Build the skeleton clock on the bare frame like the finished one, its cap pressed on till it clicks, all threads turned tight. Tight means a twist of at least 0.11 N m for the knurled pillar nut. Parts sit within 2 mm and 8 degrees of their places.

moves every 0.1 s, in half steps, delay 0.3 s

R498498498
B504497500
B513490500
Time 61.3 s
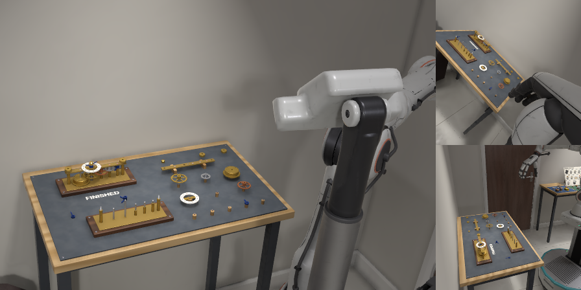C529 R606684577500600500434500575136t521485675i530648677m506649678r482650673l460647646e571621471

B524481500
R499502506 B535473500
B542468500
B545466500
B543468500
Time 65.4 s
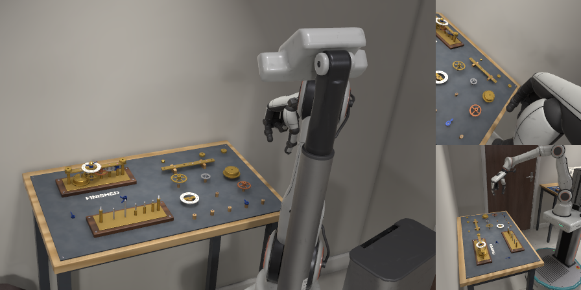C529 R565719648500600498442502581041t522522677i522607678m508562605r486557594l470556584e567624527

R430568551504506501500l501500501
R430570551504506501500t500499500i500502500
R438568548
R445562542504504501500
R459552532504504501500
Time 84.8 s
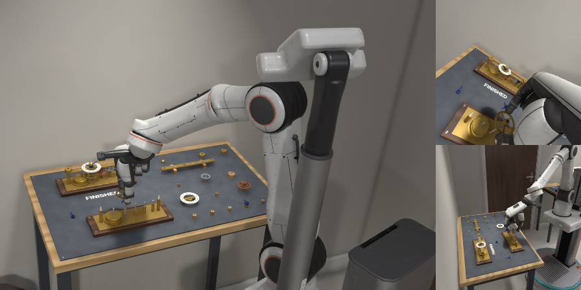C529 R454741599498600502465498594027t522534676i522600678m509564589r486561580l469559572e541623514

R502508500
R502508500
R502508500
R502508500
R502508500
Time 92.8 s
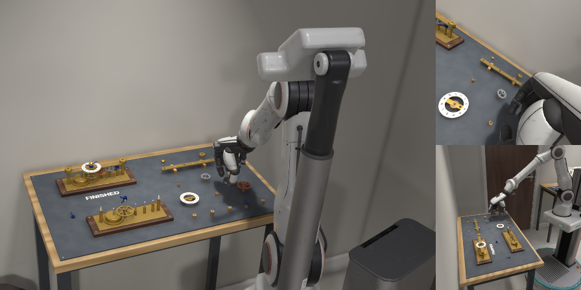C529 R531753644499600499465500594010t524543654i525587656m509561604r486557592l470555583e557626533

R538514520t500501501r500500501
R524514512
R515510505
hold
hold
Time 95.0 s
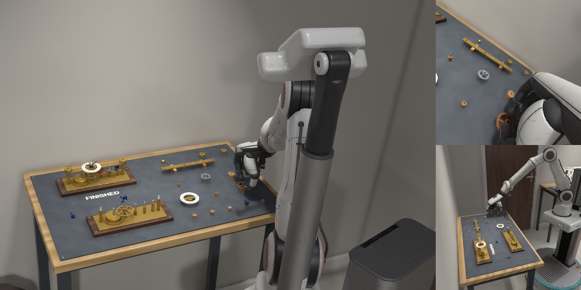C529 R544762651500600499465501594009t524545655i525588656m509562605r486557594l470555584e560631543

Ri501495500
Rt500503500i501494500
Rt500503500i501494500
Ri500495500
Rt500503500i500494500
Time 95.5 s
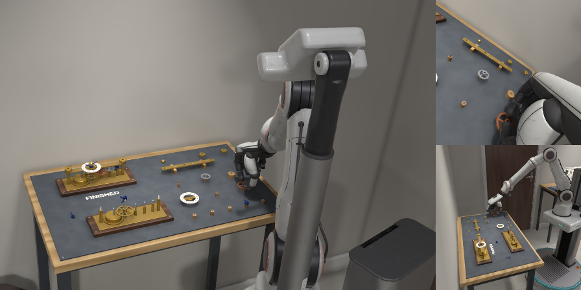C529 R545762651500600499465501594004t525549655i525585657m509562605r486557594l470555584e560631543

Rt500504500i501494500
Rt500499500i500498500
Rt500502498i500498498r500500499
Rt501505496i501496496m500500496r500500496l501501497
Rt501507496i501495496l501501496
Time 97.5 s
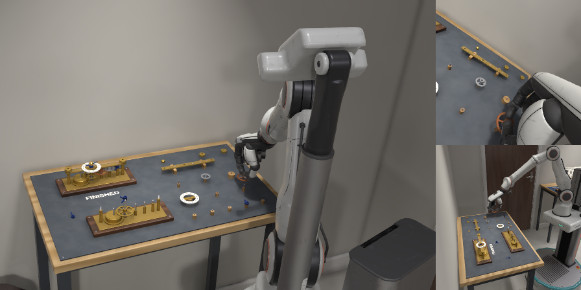C529 R540751649499600500465500594000t524551655i526578657m510564590r486560580l469559573e558627534

R413482449
R411484447
R409486447
R412490449
R411490447
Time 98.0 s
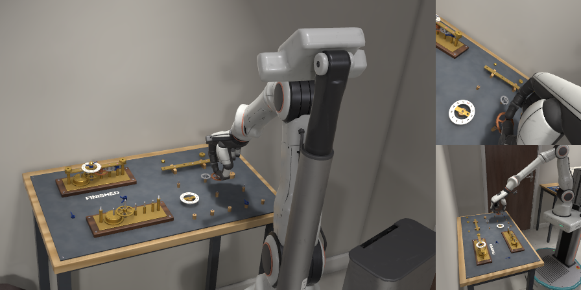C529 R517745635500600500465500594000t524551655i526578657m509564589r486561579l469559572e554623522

R411492447
R409494447
R411498447
R409500447
R412504449
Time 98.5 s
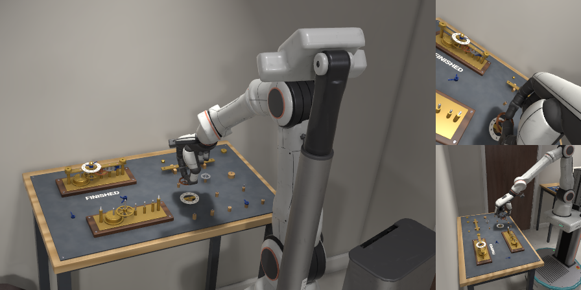C529 R495743622500600500465500594000t524551655i526578657m509564589r486561579l469559572e551622516

R416508452
R432512459
R445516467
R464520478
R479522487
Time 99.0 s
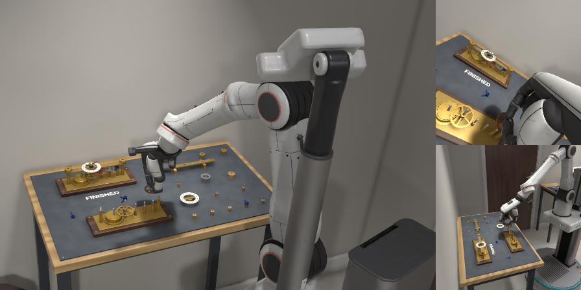C529 R471744609500600500465500594000t524551655i526578657m509564589r486561579l469559572e545622515

R493514493t503507497
hold
hold
hold
hold
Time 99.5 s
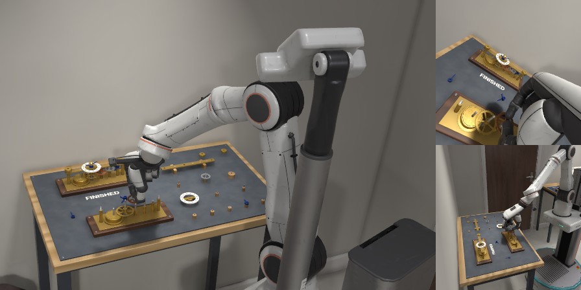C529 R461749603500600499465501594000t524551655i526578657m509564589r486561579l469559572e540624517

hold
R504500499
R506500501
hold
hold
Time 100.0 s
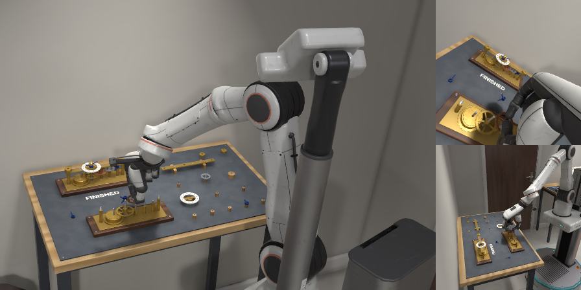C529 R461749603500600499465501594000t526551655i526578657m509564589r486561579l469559572e540624517

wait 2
R502502500500500498500
R502506500
R502510500
R502510500
R502508500
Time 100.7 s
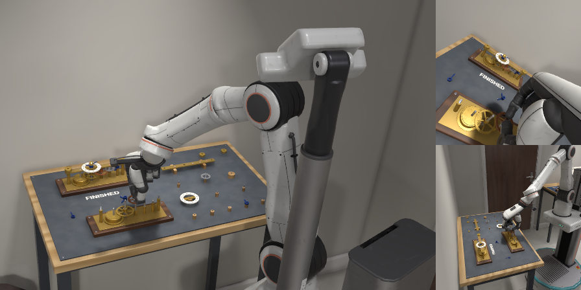C529 R462750603501600499465501594000t526551655i526578657m509564589r486561579l469559572e539624518

R502508498
R502510498
R502510500
R502508500
R502508500t500507497i501494497
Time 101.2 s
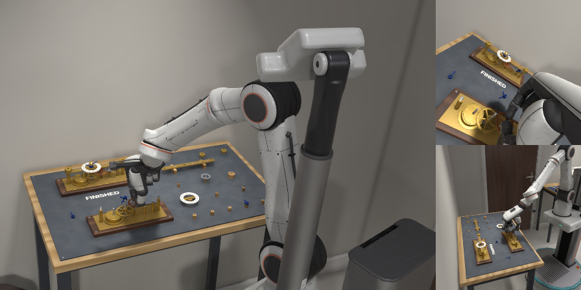C529 R462752603501600499465501594000t526551655i526578657m509564589r486561579l469559572e538625519

R502510500
R502508500
R502504500
R502502500
hold
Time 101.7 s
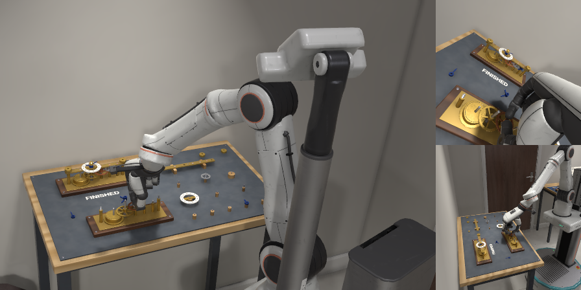C529 R462756603501600499465501594000t525552655i526578657m509564589r486561579l469559572e537625520

hold
Rt500505498i501495498
R502494500t500502499i500498499
R504480501t500499500i500501500
R509466506t500498500i500502500
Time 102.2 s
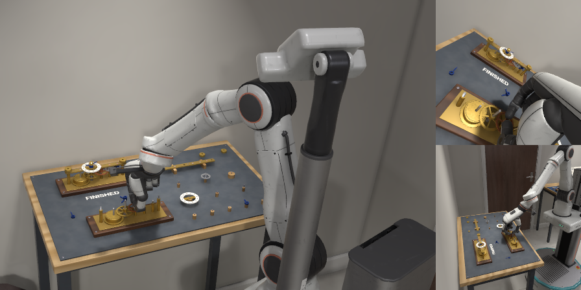C529 R462756603501600499465501594000t525552655i526578657m509564589r486561579l469559572e536626521

R527462526t500497500i500503500
R545468547500498500500t500493500i499508500m500498507r500499502l500499502
R560478564i499509500m500499508r500497509l501497508
R570486575500496500500t500497500m499499508r500498506l501498505
R573494576500496500500m499500508r500499504l501497505
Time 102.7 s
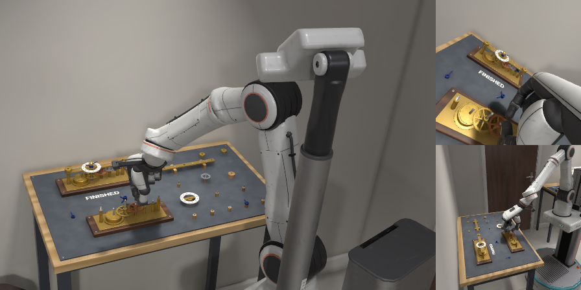C529 R464751606501600499465501594001t525550655i526580657m509564589r486561579l469559572e540624519

R571496579t499500500m500499507r500497505l501498504
R570502575500498500500m500500503
R573506576502496500500m500500503r500498504
R573508576502496500500r500501502l500501502
R570510575502496500500r500501502
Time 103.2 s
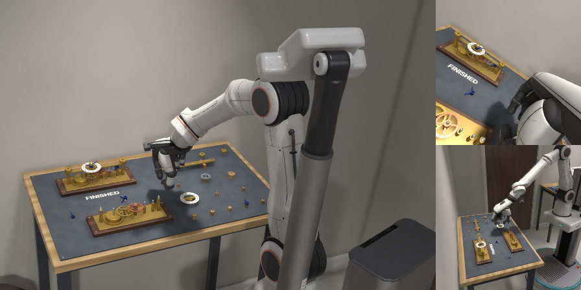C529 R483748628500600498462501593010t525544655i525589657m509562603r486556589l470555581e544626527

R570514575m500500501l500501502
R570518575502498500500r500501502
R563522566502496502500
R555524557
R537524538
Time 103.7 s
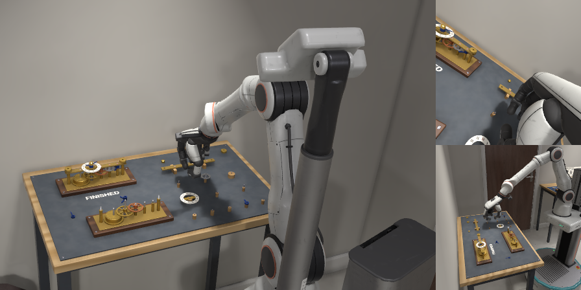C529 R500751647500600498459502591010t524544655i525589657m509562605r486556593l469555584e547630538

R520522521
R507514507
R502502500
hold
hold
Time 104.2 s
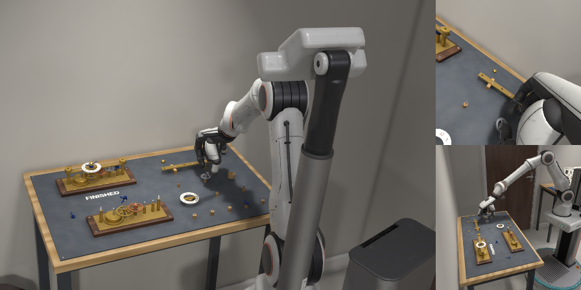C529 R513758661499600498458501591010t524544655i525589657m509562605r486557594l469556585e550636550

hold
hold
R499498496
hold
R499496496
hold
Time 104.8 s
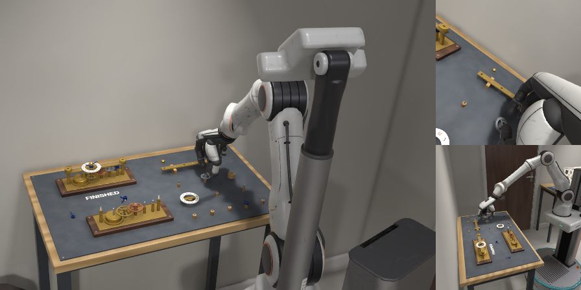C529 R513758661499600499458501591010t524544655i525589657m509562605r486557594l469556585e549636550

hold
hold
R502508500
R502516500
R502518498
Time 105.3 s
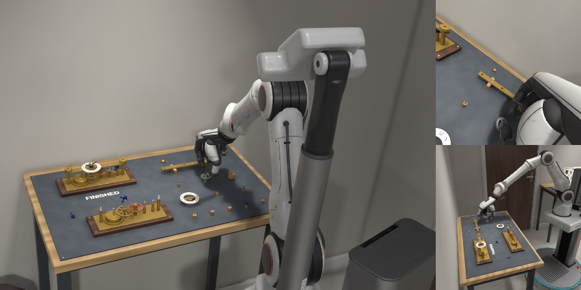C529 R513758661499600499458501591010t524544655i525589657m509562605r486557594l469556585e549636549

R500514498
hold
hold
R502496498
hold
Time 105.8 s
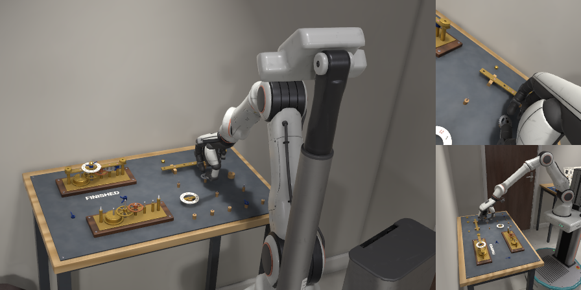C529 R513762661499600499458501591010t524544655i525589657m509562605r486557594l469556585e549637551

Rt500503500i500496499
Rt500505500i500494499
R502498498
Rt500503500i500495500
Rt500502500i500495500
Rt500503500i500495500
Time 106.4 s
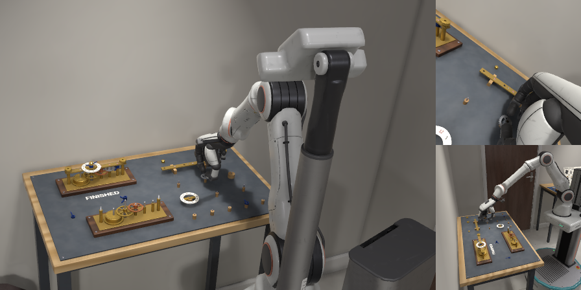C529 R513762661499600499458501591004t524548655i525585657m509562605r486557594l469556585e549637551

Rt500503500i501495500
Rt500504500i501495500
Rt500504500i501495500
Rt500501499i500498499r500500499
Rt501503497i500496497m500500498r500500497l501500498
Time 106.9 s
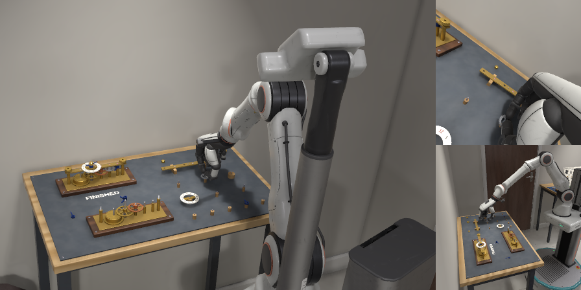C529 R513762661499600499458501591000t524552655i526579657m509562605r486557594l469556585e549637551

Rt501506496i501494496m500500495r500500496l501501496
Rr500500496
Rt501508497m500500495r500500496l501501496
Rm500500496r500500496l501501497
Rm500500496r500500496l501501497
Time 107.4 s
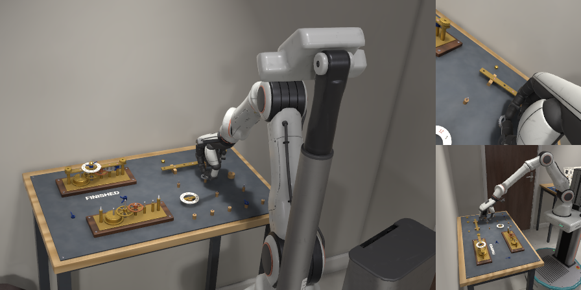C529 R513762661499600499458501591000t524551655i526577657m509562603r486557591l470556583e549637551

Rt501507497m500500496r499501496l500501497
Rm500500496r499501496l500500497
R502490498m500500496r500501496l500501497
R502480498m500500496r500501496l500501497
R502464498
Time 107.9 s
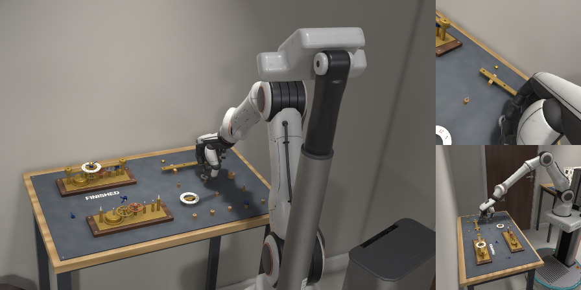C529 R513762661499600499458501591000t524552655i526578657m509562595r486558585l470558577e549637551

R497454492m500501497r499502498l500501498
R479454473500502500500
R461460452500504500500
R448466434500506498500
R442474425500506498500
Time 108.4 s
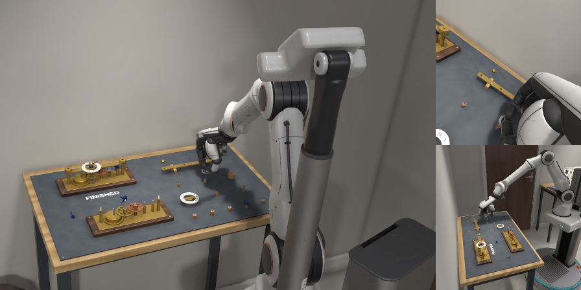C529 R513755661499600499458500591000t524552655i526578657m509562590r486559580l469559573e550635548

R437482422500506500500
R437484422498506500500
R437486424498506500500
R437490422498506500500
R437494422498508500500
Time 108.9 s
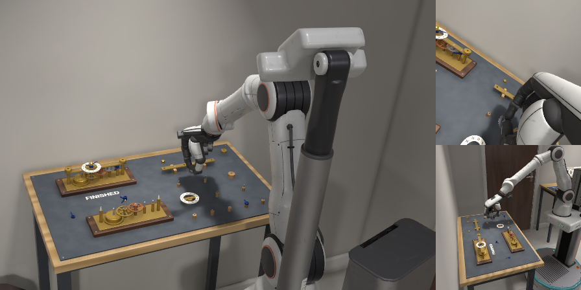C529 R497747641499600500463499593000t524552655i526578657m509563589r486560580l469560572e547626530

R435496420498508500500
R438498426498506500500
R443504429498506500500
R450508438498506500500
R460514446498504500500
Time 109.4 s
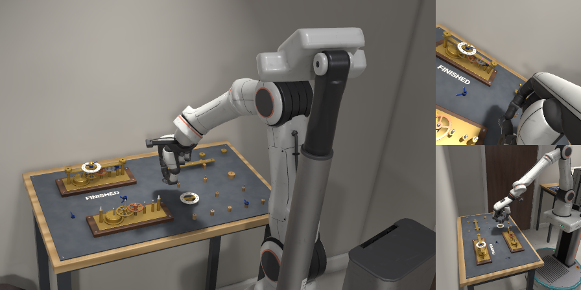C529 R481745623499600500469500595000t524552655i526578657m509563589r486560580l469560572e545624521

R471516465498502500500
R484520479
R494514491
hold
hold
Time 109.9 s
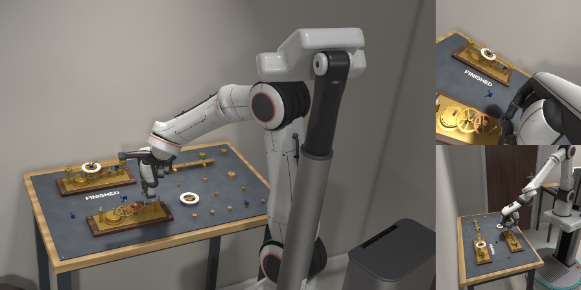C529 R469747607500600500473500596000t524552655i526578657m509563589r486560580l469560572e542623517

hold
hold
hold
hold
R504498499
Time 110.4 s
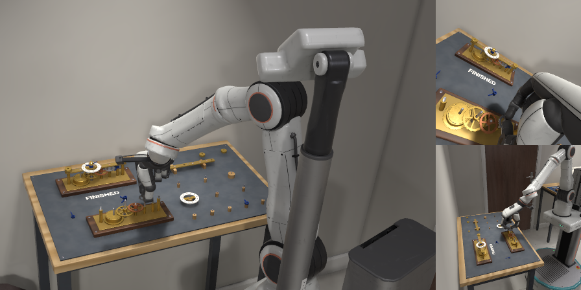C529 R468749606500600499473501596000t524552655i526578657m509563589r486560580l469560572e541624517

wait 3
R502500500
R502504500
R502506500
R502508500
R502508500
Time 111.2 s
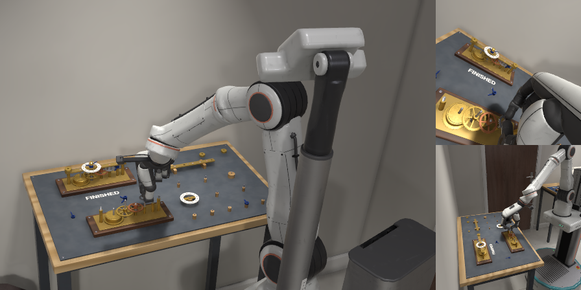C529 R468750606500600499473501596000t524552655i526578657m509563589r486560580l469560572e541624518

R502510498
R502510498
R502510500
R502508500
R502508500
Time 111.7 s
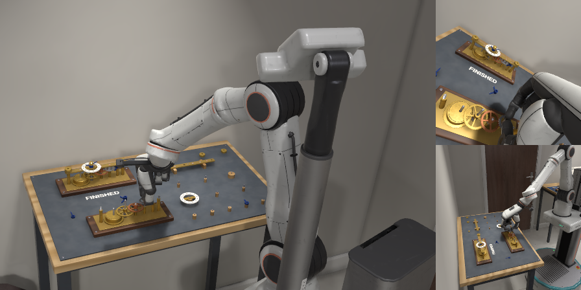C529 R468753606500600499473501596000t524552655i526578657m509563589r486560580l469560572e540624519

R502506500
R502506500
hold
hold
hold
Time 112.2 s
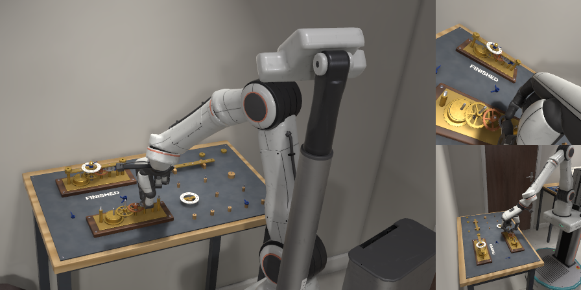C529 R468755606500600499473501596000t524552655i526578657m509563589r486560580l469560572e539625520

Rt501505498i501495498m500501500r500501499
R500494500t500502499i500498499m500501500r500501500
R500480500500502500500t500499500i500501500m500499500r500499500
R495470507t500498500i500502500m500499500r500499500
R480474526500502500500t500497500i500503500
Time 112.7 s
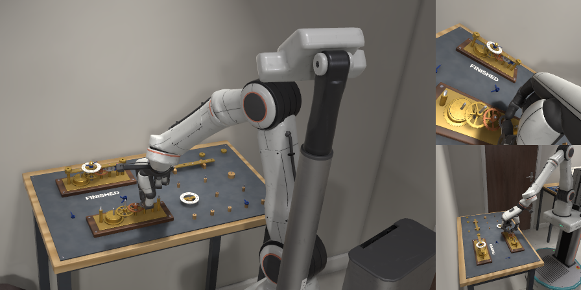C529 R468755606500600499473501596000t524552655i526578657m509564589r486560579l469560572e539625520

R462488549500504500500t500495500i499507500m500499505r500499503l501498503
R449508564500506500500t500493500i499509500m500499508r500498509l500498505
R445526569500506500500t500496499i499507499m500499508l501497508
R450538562500506500500m500500509r500499504l501498506
R460544550502506502500m500500508r500500503l500500504
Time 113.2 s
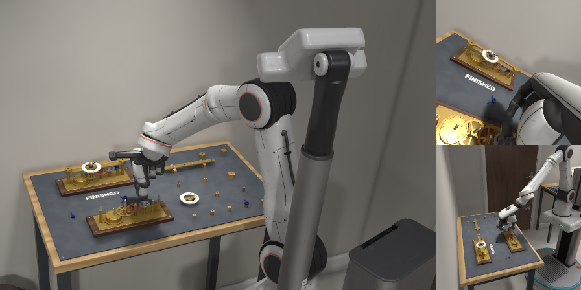C529 R462751614500600499476501597004t524547655i526583657m509562592r486559581l469558574e536626522

R475540533m499500506r500500503l500500502
R489532516l500500503
R497516507m500500502r500500503
Rr500500503
R502498500l501499501
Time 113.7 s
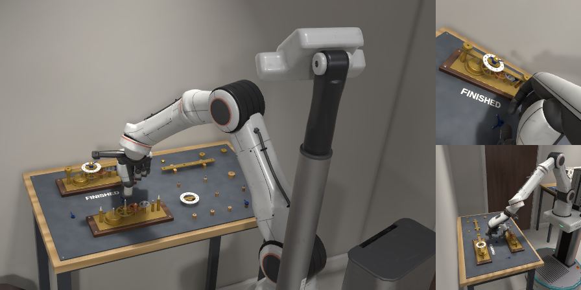C529 R451762627500600498480502598010t524544654i525589656m509561604r486557591l469556582e522638537

hold
R502500498
R502508500
R502516500
R502518500
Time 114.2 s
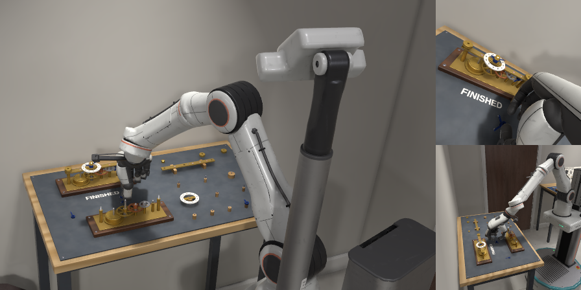C529 R450763628500600499480501598010t524544654i525589656m509561605r486557594l470555584e522638537

R502514500
hold
hold
hold
hold
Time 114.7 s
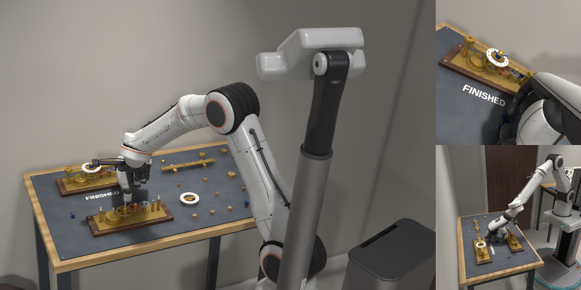C529 R450767628500600499480501598010t524544654i525589656m509561605r486557594l470555584e520639538

Rt500503500i500497500
R504500497t500505500i500495500
hold
Rt500503500i500495500
Rt500502500i501495500
Rt500502500i501495500
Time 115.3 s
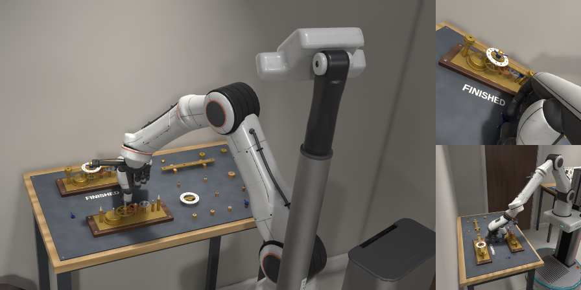C529 R451767627500600499480501598004t524548654i525585657m509561605r486557594l470555584e520639538

Rt500503501i501495500
Rt500503500i500495500
Rt500504500i500495500
R502498500t500501499i500499499
Rt501504497i501496497m500501498r500500498l500501498
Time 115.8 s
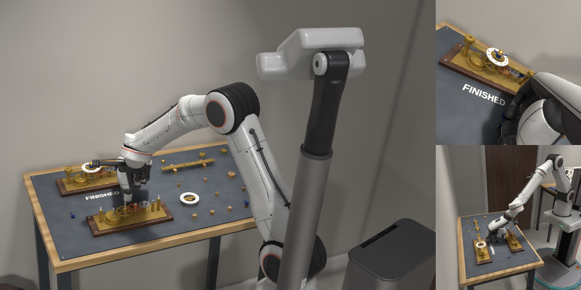C529 R451767627500600499480501598000t524551655i526578657m509561605r486557594l470555584e520639538

Rt501507496i501494496m500499495r500500496l501500496
Ri501493496m500499495r500500496l501501496
Rt501505498i501495498m500500495r500500496l501501496
Rt501503498i501497498m500500495r500500496l501501496
Rm500500496r500501496l500501497
